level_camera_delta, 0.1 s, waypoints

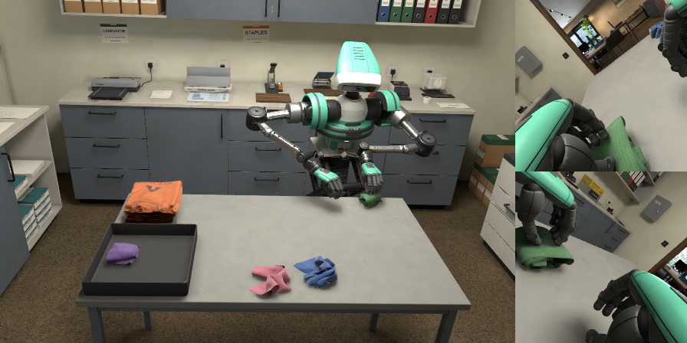R 379 953 1736, 27 94 -22, 73 -35 -58, 26, tips 15 27 124, 21 67 125, 4 67 125, -13 68 121, -27 70 110. L 545 955 1781, 5 92 -39, -13 39 91, 22, tips 15 -28 125, 21 -65 125, 4 -65 125, -13 -65 122, -28 -68 110. Base. Camera 1012, 1 44 90, 100 -3 0

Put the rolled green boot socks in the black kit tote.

R499500500500500500499t500500500i500499500m500501499r500500500l500500500 L500502501515500502501t500501500i500500501m500500500r500500500l501499500 B501500500
